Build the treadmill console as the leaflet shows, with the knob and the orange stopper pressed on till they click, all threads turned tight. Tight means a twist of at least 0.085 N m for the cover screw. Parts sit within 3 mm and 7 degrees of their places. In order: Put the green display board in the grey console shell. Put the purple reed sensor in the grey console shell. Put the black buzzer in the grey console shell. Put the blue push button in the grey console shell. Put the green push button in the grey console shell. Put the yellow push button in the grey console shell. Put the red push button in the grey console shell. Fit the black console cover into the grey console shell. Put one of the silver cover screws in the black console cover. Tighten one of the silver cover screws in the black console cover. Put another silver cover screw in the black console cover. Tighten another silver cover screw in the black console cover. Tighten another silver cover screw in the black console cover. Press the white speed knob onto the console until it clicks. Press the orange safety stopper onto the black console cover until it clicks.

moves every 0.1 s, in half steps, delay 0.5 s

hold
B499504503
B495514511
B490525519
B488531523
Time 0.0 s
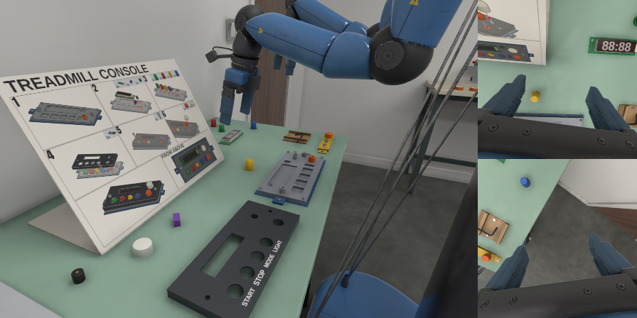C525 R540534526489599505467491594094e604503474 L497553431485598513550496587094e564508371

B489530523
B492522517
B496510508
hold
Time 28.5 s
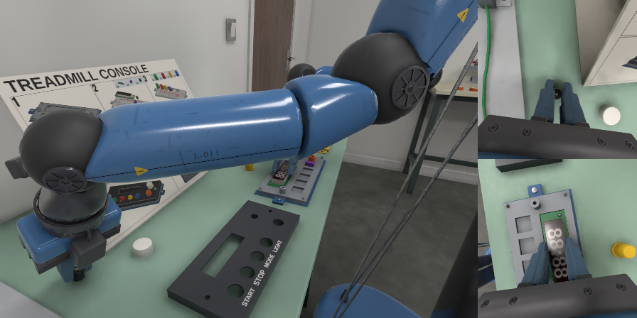C525 R527579400482590460409500541027e616523437 L441575324466590527563500578014e538512328

R501464502 L570484578500514497500
R499446516502504499500 L571492580500516497500
R495438538503514498500 L571498580502516499500
R492444565504524495500 L571502580502514499500
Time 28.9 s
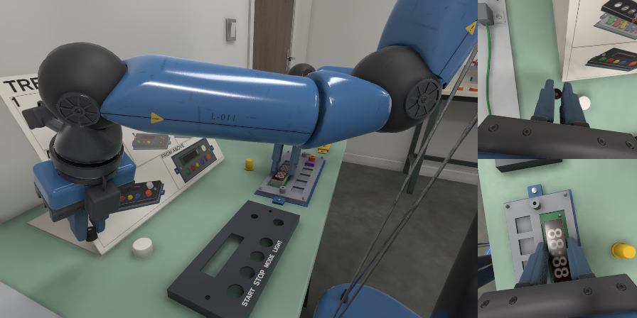C525 R527578400482590460409500541032e616523437 L449563332468590528567501574014e546517332

R488464587505530494500 L571500580499514498500
R486482598505534494506 L570500578499516498500
R486494601505536494500 L570500578502516499500
R486498601505538497500 L570500578502516499500
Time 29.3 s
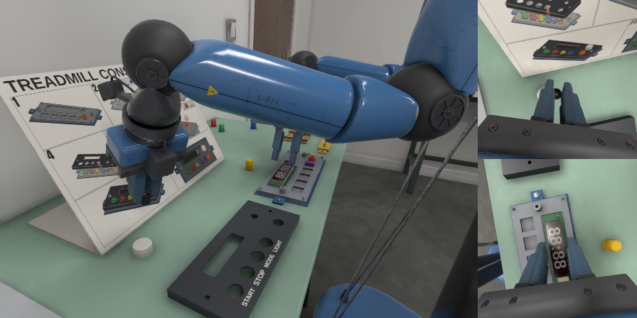C525 R526568404480590462411500545032e617523437 L465561349472591531575501566014e560521338

R487500600505538497500 L572500577502514499500
R489500601505538497500 L572500577502514499500
R486500601504538499500 L570500578501516502500
R486500601503538500500 L570500578501516502500
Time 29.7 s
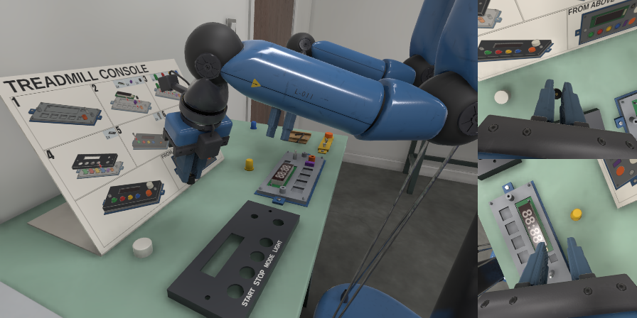C525 R524563424476592470425502566038e616523438 L481561367476591534582500557014e573523340

R486500601503536500500 L570500578502514499500
R486500601504536502500 L569500576502514499500
R484500602502538503500 L568500579503516500500
R486502601501538504500 L570500578503516500500
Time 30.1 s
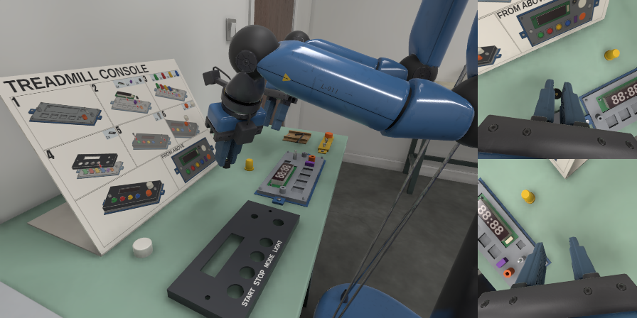C525 R520562449470593482450501587038e614523440 L498561386480591536589501546014e583523338

R485500599501538504500 L570498578503514500500
R487500600501538504500 L569504576502514499500
R487498600500536507500 L565516574503514498500
R489510591500532507500 L554536562504512499500
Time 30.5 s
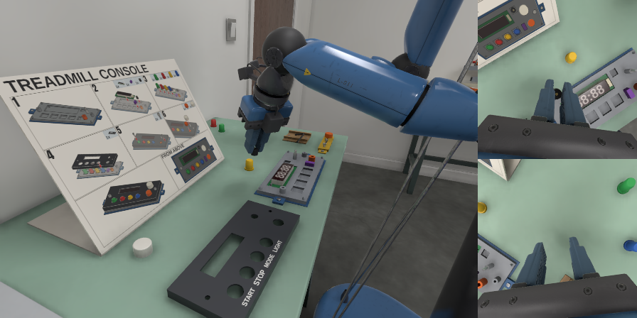C525 R517563472464593492476500597038e610522443 L514561403484591539593501536014e587522334

R489530574500526507500 L537560545503508500500
R493542549501518504500 L520566525
R498548521501510502500 L507552510500502500500
R499536506 L501532502
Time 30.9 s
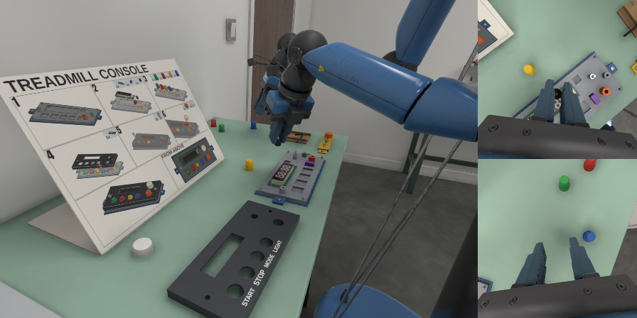C525 R515563491460592501501500600038e605521449 L527563417488590541596500527014e585523332

R502516499
hold
L500500500
hold
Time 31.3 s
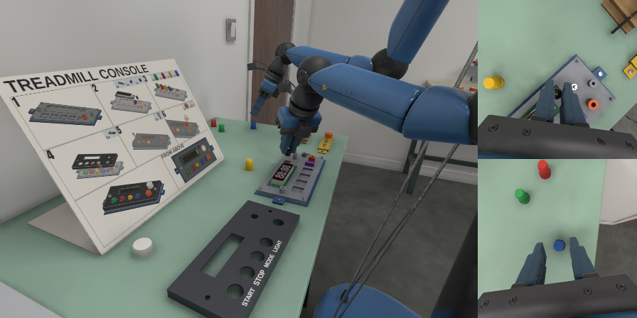C525 R513572503458590506516501599038e603520452 L533576424490590542597500523014e584523332

R498506497 L500502500507500503500
R495520496 L500502500516500506500
R497528495 L500504497516500506500
R498526497 L501502494510500503500
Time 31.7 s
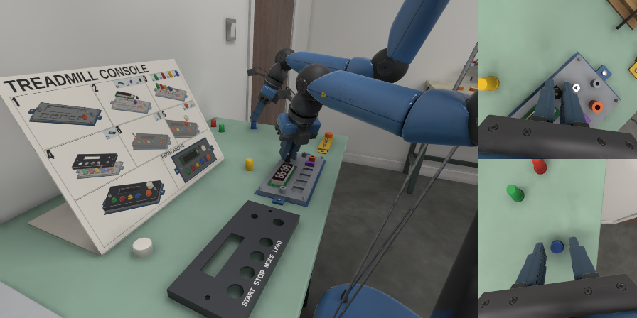C525 R513573503458590507516500599038e603520452 L533577423490590542597500523014e583523333

R500518497500500500476 L502502496500500500500
R500508500 L502504499493500497500
L500506500488500496500
L500506503487500495500
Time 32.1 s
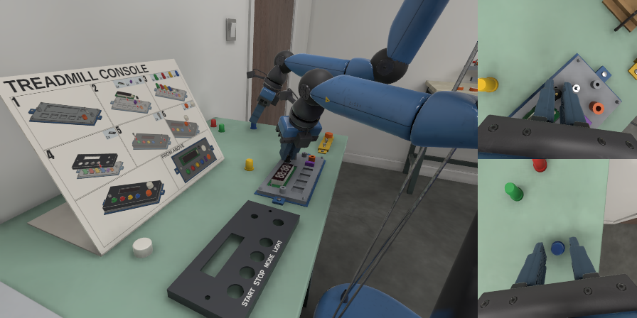C525 R513577502458590507516500599038e603520452 L533577423487586549597501523014e586522329

L500504503492500496500
L498502501496500498500
hold
R500498500500500500492
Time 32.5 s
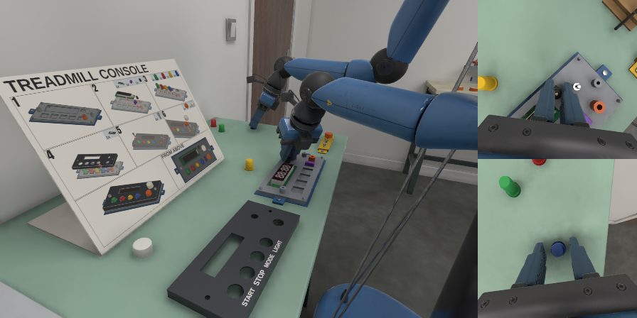C525 R513580502458590507516500599020e603520452 L533578423489588545597501523014e585522330

hold
R500500500
R500500500500500500504
hold
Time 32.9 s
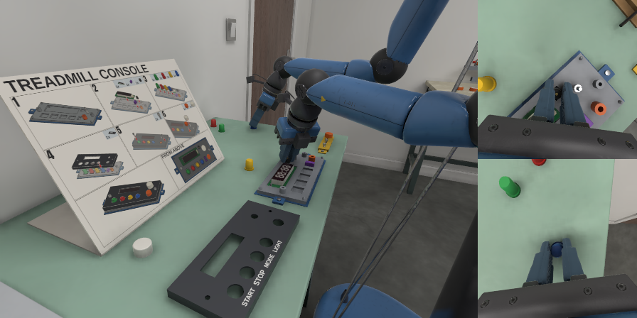C525 R513580502458590507516500599019e603520452 L532579423490590542597500523014e583523333

hold
L502500499500500500510
L502500499500500500506
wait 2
R502488499 L500486500
R502466499 L500464500
R504446488500498500500 L497452495499510506500
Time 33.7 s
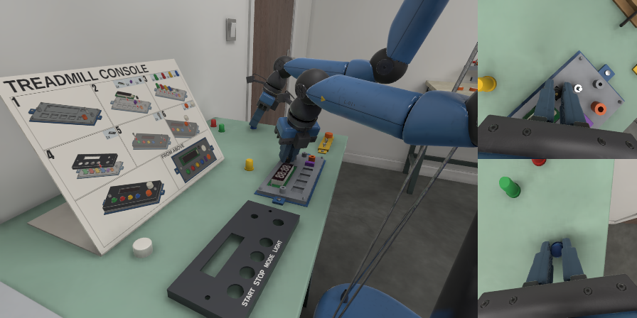C525 R513579502458590507516500599019e603519452 L533579423490590543597500523020e584523332

R510432469499492498500 L490452490495526513500
R519434444500486497500 L483458483491540521500
R526450423500482497500 L478466479490550527500
R531470409500478497500 L478476476489556530500
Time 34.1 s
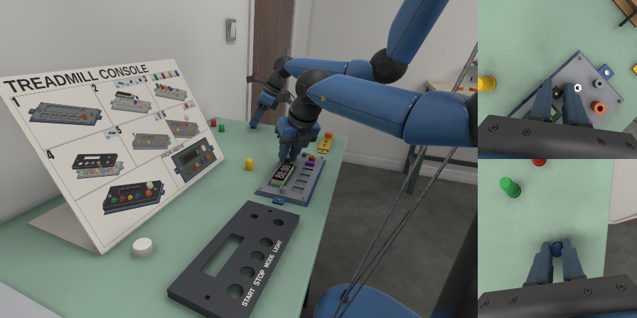C525 R513576502458590507516500599019e603520452 L533575423490590543597500523020e584523332

R532482404499476498500 L477484475488558531500
R533492401498476497500 L475488476486558529500
R533498401498476497500 L475490476486558529500
R532502404499476498500 L475492476486558529500
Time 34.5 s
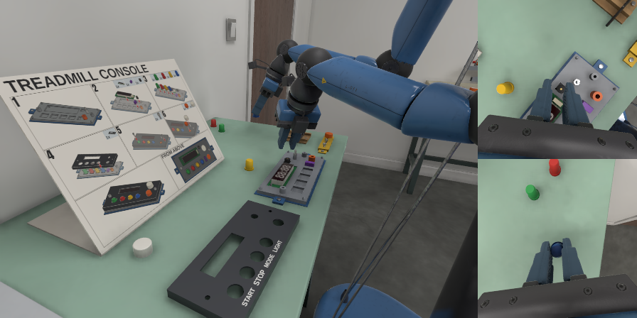C525 R516564493458591504509499600019e608521447 L530567421488590541599513500020e584523333

R534502402499474498500 L475494476484558529500
R533500401497474500500 L475494476484558529500
R533500401498476501500 L478496476485560528500
R532500404498478501500 L477498475484560526500
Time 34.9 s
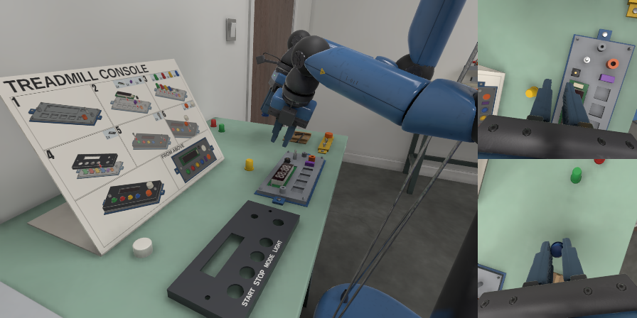C525 R523560472460592497491499600019e618523440 L525563415485591538585532457020e585523333

R532500404498476501500 L475498476482558527500
R533500401498476501500 L475498476482558527500
R531500402497476502500 L477498477481560526500
R531508405497476502500 L475498476480560524500
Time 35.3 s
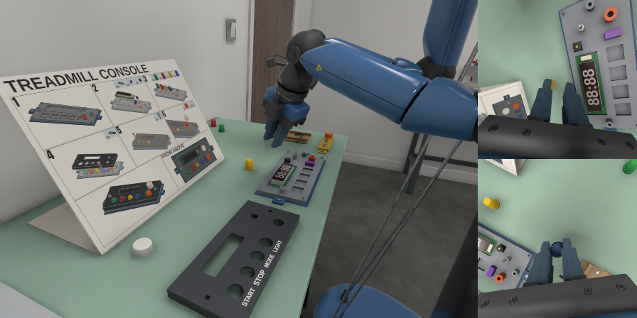C525 R530560450462592489473500596019e629523436 L519562410482592536549540422020e585523333

R530518408497478502500 L475498476480558524500
R524538424497482502500 L477500475480558524500
R516562447498486501500 L477498475480560524500
R508566470498492501500 L477498477480560524500
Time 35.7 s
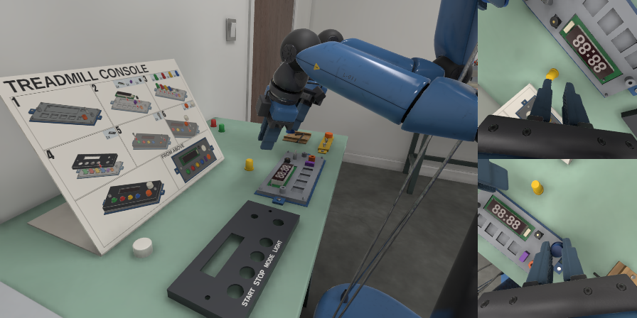C525 R537560429463591483456499590019e638522438 L514562405479592533502534406020e585523334

R504550488 L475498476479560522500
R502530499 L475500476479560522500
R501514502 L475498476479558522500
L477498475476558522500
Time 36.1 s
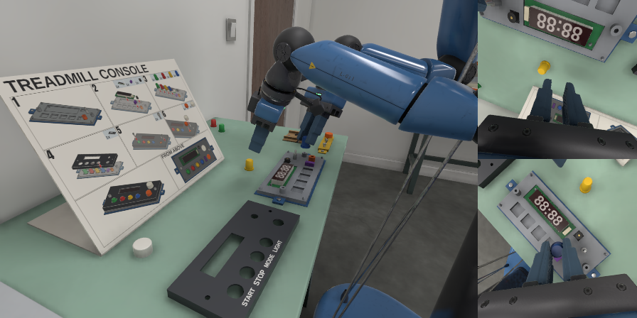C525 R543567411465591476443500582019e641521442 L509561399476593529455516412020e585523335

L477498475475560520500
L477498477475560520500
L477498477477560519500
L475498476477558519500
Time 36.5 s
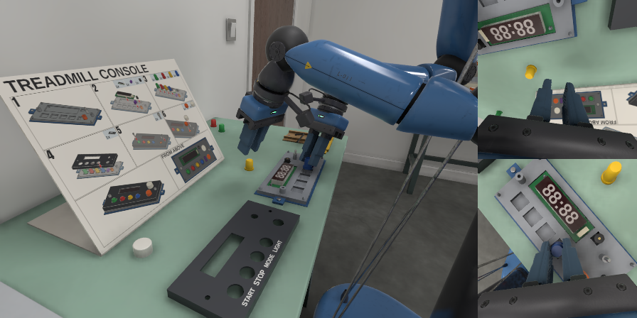C525 R543576409465590475441500581019e642521442 L502561393472592527417491445020e585523335

L475498476475558520500
L477498475474560519500
L477498475473560517500
L477498475473558517500
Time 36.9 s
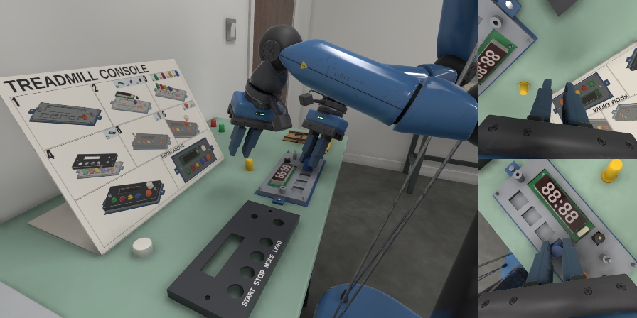C525 R544576409465590475441500581019e642521442 L497561388470592523405471490020e584523337

L477498477473558517500
L475498476473558517500
L475498476472560515500
L477498475472560515500
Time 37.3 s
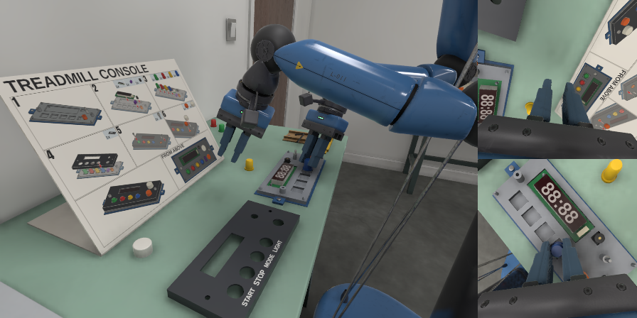C525 R544576409465590475441500581019e642521442 L493560383467592520414462532020e583523338

L477498475472558515500
L478500476473554514500
L481504479475548510500
L485512486481536508500
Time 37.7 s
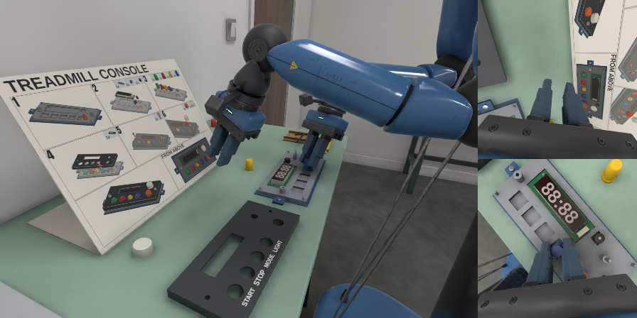C525 R543576409465590475441500581019e642521442 L487560377463592516447465577020e581523338

L493522493489520505500
L498522497496508501500
L500510500498502501500
hold
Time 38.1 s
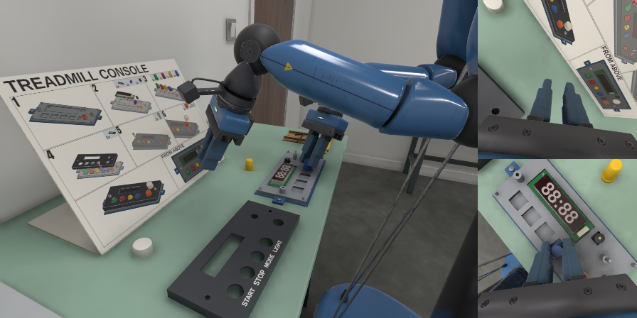C525 R543576409465590475441500581019e642521442 L482561372460591514486479597020e579523339

hold
L500500500
R499500498498500504500
R499504498497500510500
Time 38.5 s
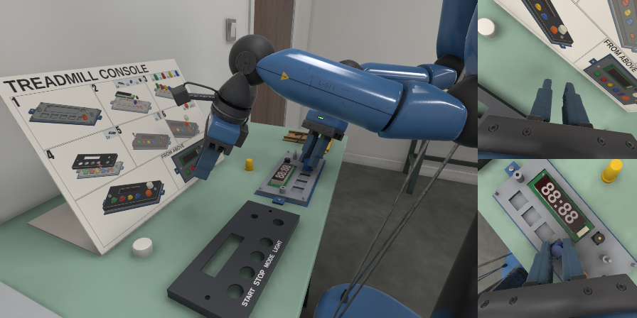C525 R543576409465590475441500581019e642521442 L481564371460591513496484599020e580523339

R502504499495500511500
R506502501497500507500
R505502504500500500500
R501502502502500496500
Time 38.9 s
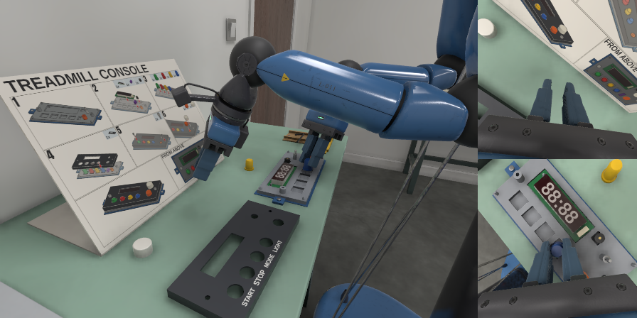C525 R543576408465590475441500581019e642521442 L481564371459590513496484599020e580523339

R499504498504500492500
R497506500503500490500
R497506500503500493500
hold
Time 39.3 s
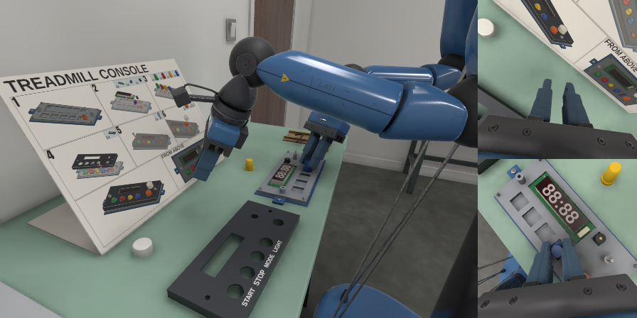C525 R544577409460587473441498581019e645520443 L481564371459590513496484599020e580523339

hold
hold
R500498500500500500510
R500498500500500500505
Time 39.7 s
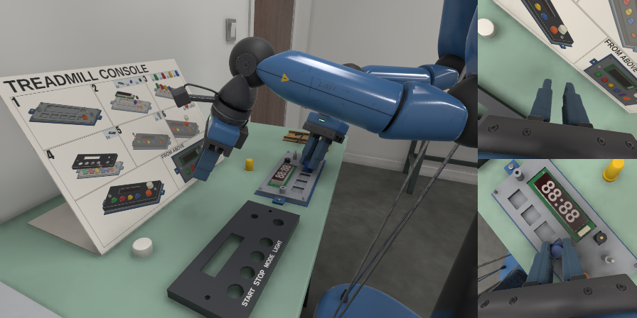C525 R543578409465590474441500581019e642521442 L481564371459590513496484599020e580523339

hold
R500500500
R500488500
R500468500
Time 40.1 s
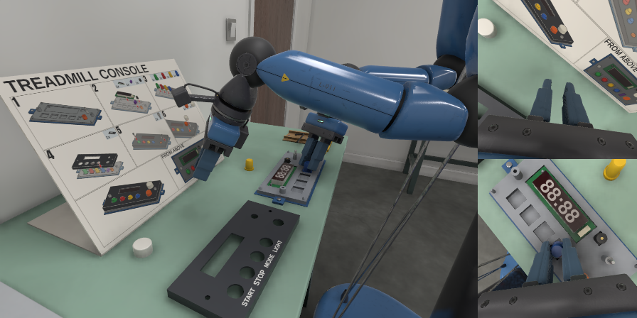C525 R544578408465590475441500581019e641521442 L481564371459590513496484599020e580523339

R493448510500502500500
R481438528499506498500
R465444547499510498500
R450462567502516499500
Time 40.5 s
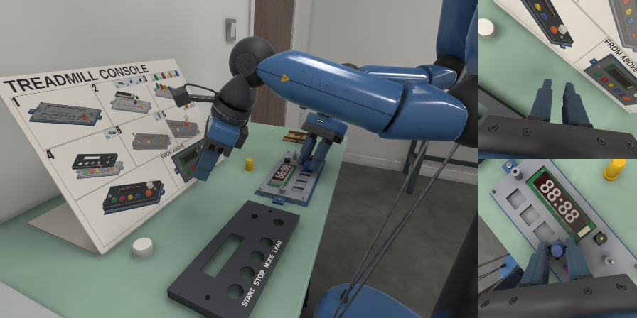C525 R543577408465590475441500581029e641521442 L481564371459590513496484599020e580523339

R442478580502518499514
R439490583502518499500
R439496583502520499500
R440500584502520499500
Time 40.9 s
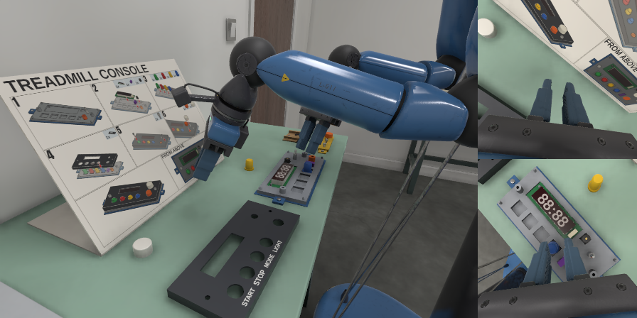C525 R539565414465590476445501583024e639522440 L481564371459590513496484599020e580523339

R440500584503520500500
R440500584501520502500
R440500584501520502500
R438498586501518502500
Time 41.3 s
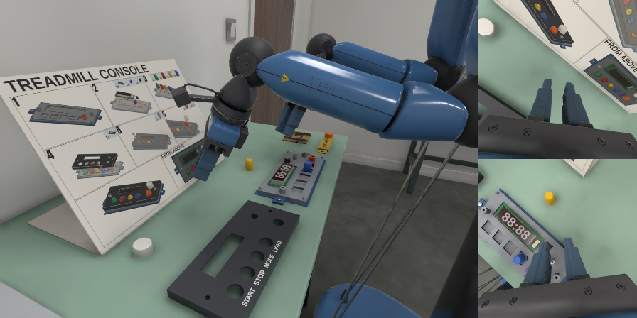C525 R525562434462591482459501591029e627523437 L481564371459590513496484599020e580523339

R439498583501518502500
R439500583501520502500
R441500583501520502500
R441498583501520502500
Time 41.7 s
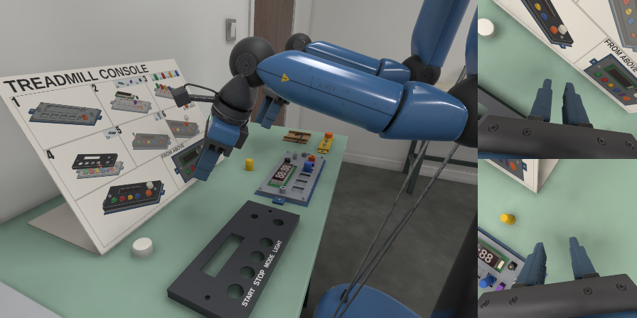C525 R513563451460591488471500596038e613522440 L481564371459590513496484599020e580523339

R440498584501520502500
R440500584500518503500
R447512574500516503500
R459530556500514503500
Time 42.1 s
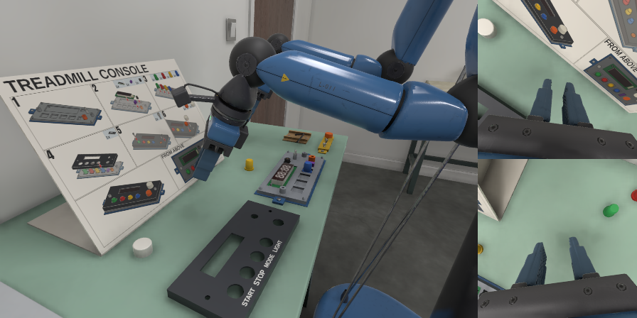C525 R498563472458590494487500599038e599519446 L481564371459590513496484599020e580523339

R474542536501508502500
R489544515501504502500
R498534501
R502516499
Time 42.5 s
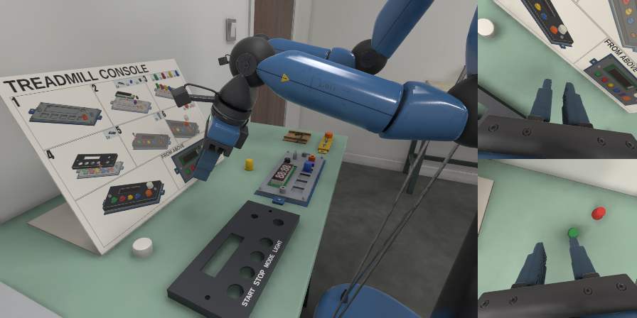C525 R486565489456590499500501600038e585513455 L481564371459590513496484599020e580523339

hold
hold
hold
R499514496
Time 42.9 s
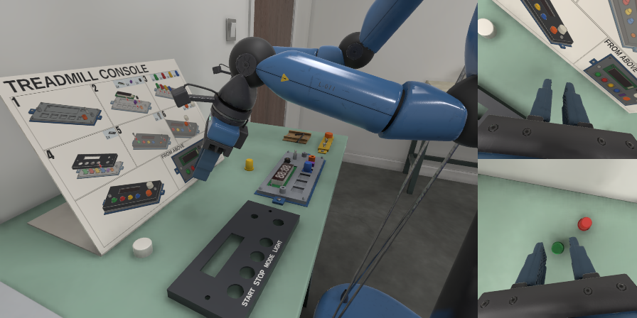C525 R483572492455589501503501600038e581510458 L481564371459590513496484599020e580523339

R498528494
R499530496
R499524498
R500514500
hold
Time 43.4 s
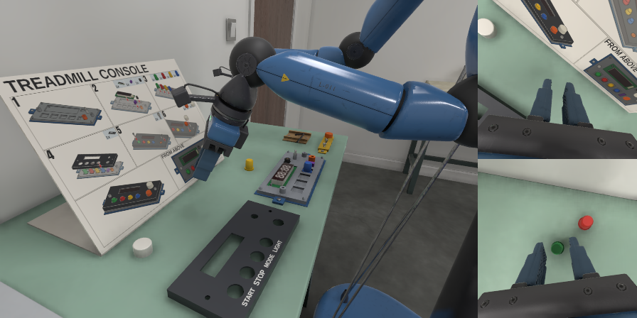C525 R483574492455589501503500600038e581510458 L481564371459590513496484599020e580523339

hold
R502498499500500500476
hold
hold
